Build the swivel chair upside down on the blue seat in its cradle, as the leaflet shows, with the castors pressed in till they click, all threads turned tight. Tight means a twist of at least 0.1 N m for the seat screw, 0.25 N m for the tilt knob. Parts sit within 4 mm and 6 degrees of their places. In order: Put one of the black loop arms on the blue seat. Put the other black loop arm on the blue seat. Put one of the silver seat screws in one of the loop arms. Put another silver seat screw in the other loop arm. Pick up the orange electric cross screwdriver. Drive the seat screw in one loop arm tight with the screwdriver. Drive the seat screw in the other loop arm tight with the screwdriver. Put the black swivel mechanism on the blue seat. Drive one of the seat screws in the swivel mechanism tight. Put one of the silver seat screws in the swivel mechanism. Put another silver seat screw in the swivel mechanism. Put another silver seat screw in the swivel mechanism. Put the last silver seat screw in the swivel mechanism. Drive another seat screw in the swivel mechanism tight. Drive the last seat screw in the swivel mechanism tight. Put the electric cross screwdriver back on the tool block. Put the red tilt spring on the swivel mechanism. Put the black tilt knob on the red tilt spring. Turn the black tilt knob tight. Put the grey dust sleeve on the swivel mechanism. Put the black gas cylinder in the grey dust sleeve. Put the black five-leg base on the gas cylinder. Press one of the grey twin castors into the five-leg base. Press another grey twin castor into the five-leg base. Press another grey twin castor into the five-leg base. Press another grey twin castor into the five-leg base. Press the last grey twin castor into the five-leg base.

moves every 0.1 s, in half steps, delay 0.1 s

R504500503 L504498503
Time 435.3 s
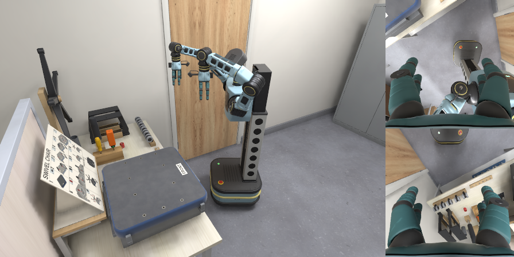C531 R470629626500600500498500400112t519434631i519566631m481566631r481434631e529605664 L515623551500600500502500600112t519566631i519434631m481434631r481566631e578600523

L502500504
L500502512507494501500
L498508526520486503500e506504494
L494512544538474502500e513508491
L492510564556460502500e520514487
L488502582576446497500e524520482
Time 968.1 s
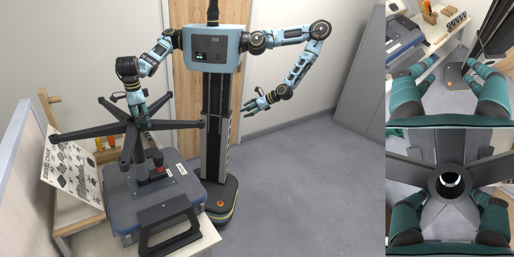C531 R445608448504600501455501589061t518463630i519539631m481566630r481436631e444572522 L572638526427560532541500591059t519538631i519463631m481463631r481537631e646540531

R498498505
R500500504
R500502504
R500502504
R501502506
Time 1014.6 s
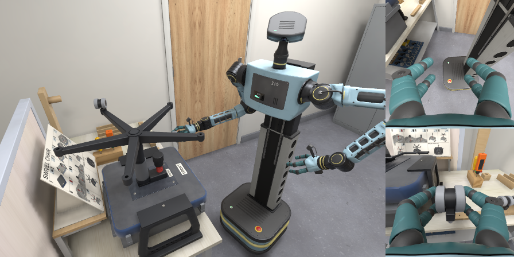C531 R474693539410521462461500592041t518472630i519529631m481529631r481472631e592656576 L629681457451560563579500561059t519538631i519463631m481463631r481537631e694583427

B494529504
B496521503
B497514502
hold
hold
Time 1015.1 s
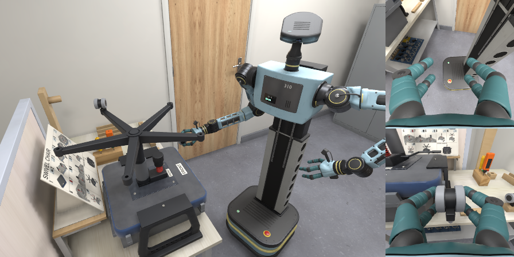C531 R481693533410521462461500592041t518472630i519529631m481529631r481472631e600656570 L636681452450560563579500562059t519538631i519463631m481463631r481537631e703583421

hold
hold
hold
hold
hold
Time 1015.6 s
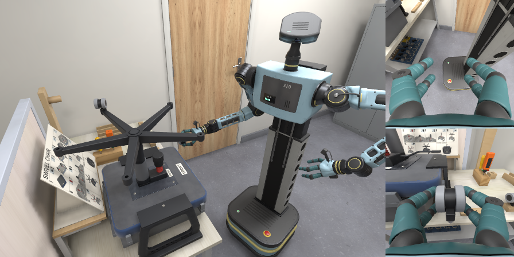C531 R481693533410521462461500592041t518472630i519529631m481529631r481472631e600656570 L636681452451560563579500562059t519538631i519463631m481463631r481537631e703583421

hold
hold
R497484490
R495464473
R492438452499502503500e436472620
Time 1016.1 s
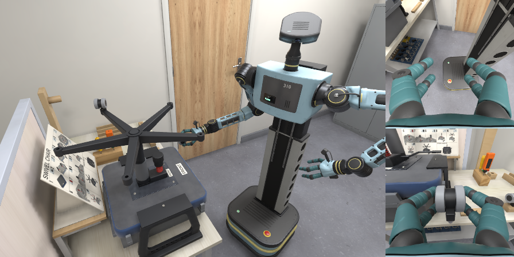C531 R480690531410521462461499592041t518472630i519529631m481529631r481472631e599655574 L636681452451560563579500562059t519538631i519463631m481463631r481537631e703583421

R493420438497502504500e409466625
R494406423e396472598
R494398414498500501500e396484564
R496394409498500501500e402498529
R496392409499500503500
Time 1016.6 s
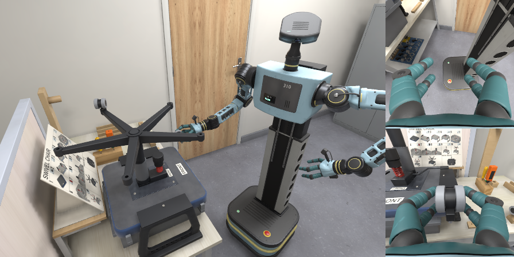C531 R478672517409519463462500593041t518472630i519529631m481529631r481472631e579651593 L636681452451560563579500562059t519538631i519463631m481463631r481537631e703583421

R497390408
R497390408499500503500
R502390408
R504390407499500503500
R507388405
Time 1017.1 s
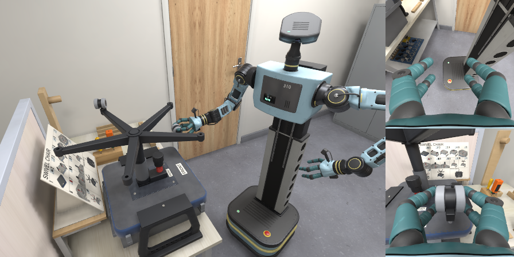C531 R478649497408517464463500593041t518472630i519529631m481529631r481472631e561656584 L636681452451560563579500562059t519538631i519463631m481463631r481537631e703583421

R511390403498500501500e435532381
R517392402498500501500e442524365
R521394402
R528396401
R531398399
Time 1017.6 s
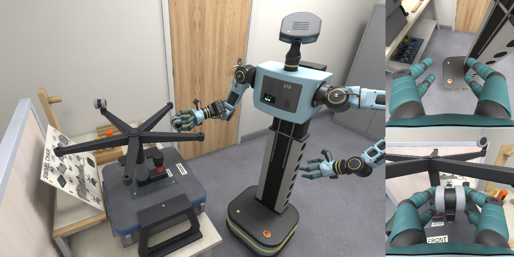C531 R481628477408517465464500593041t518472630i519529631m481529631r481472631e549661557 L636681452451560563579500562059t519538631i519463631m481463631r481537631e703583421

R537402397500498500500
R542404397t500526491m500457478
R548408396501498497500
R553412396
R558418398500498496500
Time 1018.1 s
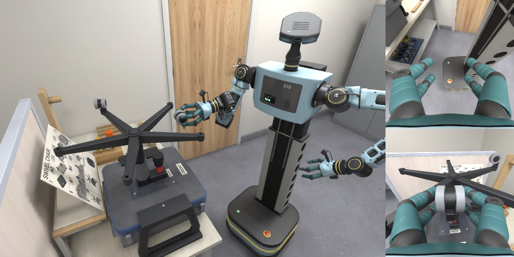C531 R489609455408518465464500593041t518472630i519529631m481529631r481472631e544654527 L636681452451560563579500562059t519538631i519463631m481463631r481537631e703583421

R562426397500496496500
R561440407502496495500
R556456419502496495500e517444422
R543480442502496495500
R530498463502496495500
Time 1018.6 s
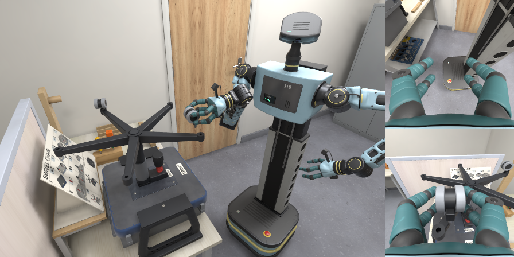C531 R501598435409522464463500593041t518472630i519529631m481529631r481472631e547642507 L636681452451560563579500562059t519538631i519463631m481463631r481537631e703583421

R515506482500496496500
hold
hold
hold
hold
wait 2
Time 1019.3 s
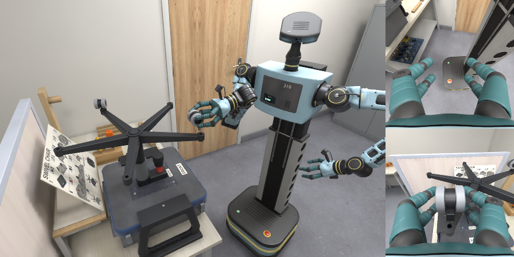C531 R503598433411524462461500592041t518472630i519529631m481529631r481472631e548641506 L636681452451560563579500562059t519538631i519463631m481463631r481537631e703583421

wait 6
R501498506
hold
hold
R500498504
hold
hold
R502504504501500497500
R505512502502500495500
R505516502
R505516502500500496500
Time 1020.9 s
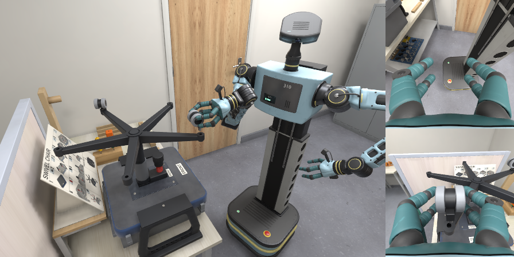C531 R503600433411526462461500592041t518472630i519529631m481529631r481472631e549642506 L636681452451560563579500562059t519538631i519463631m481463631r481537631e703583421

R503514501
R503514501
R501514502
R502514504
R500514504
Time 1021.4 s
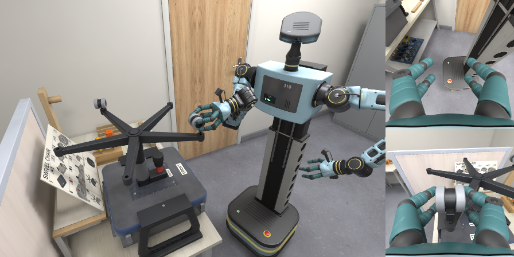C531 R504603432411527462461501592041t518472630i519529631m481529631r481472631e550643507 L636681452451560563579500562059t519538631i519463631m481463631r481537631e703583421

R500516504
R500518504
R502520504
R505520502501500502500
R508518502502500504500
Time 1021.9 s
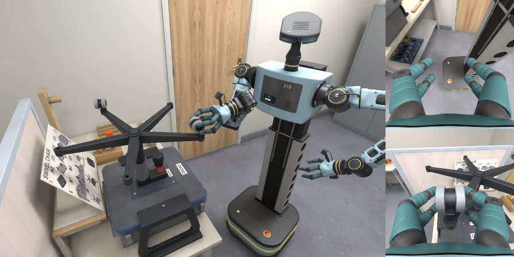C531 R504607433411527462461501592041t518472630i519529631m481529631r481472631e551645509 L636681452451560563579500562059t519538631i519463631m481463631r481537631e703583421

R510518501501500506500
R512518500501500506500
R512520500501500506500
R512518500501500506500
R507518501
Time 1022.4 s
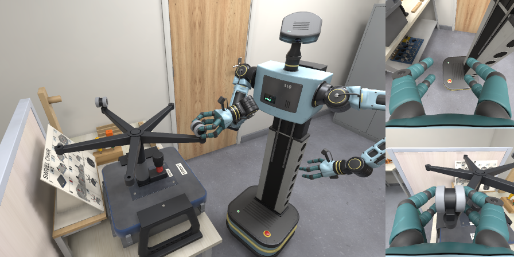C531 R506611432410523463461498592041t519472630i519529631m481529631r481472631e551647511 L636681452451560563579500562059t519538631i519463631m481463631r481537631e703583421

R505516502
hold
R501510502
hold
hold
